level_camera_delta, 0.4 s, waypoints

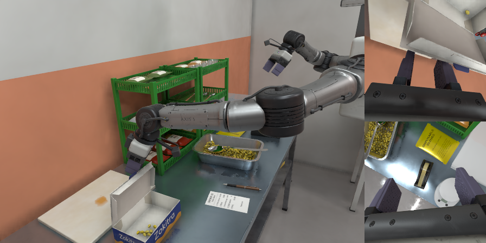R 436 226 1233, -58 82 -4, -10 -1 100, 94. L -166 388 646, -42 91 6, -16 -1 -99, 36. Camera 566, -2 36 93, 100 5 0

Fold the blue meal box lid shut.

R500500500500500500500 L554527469500500495501
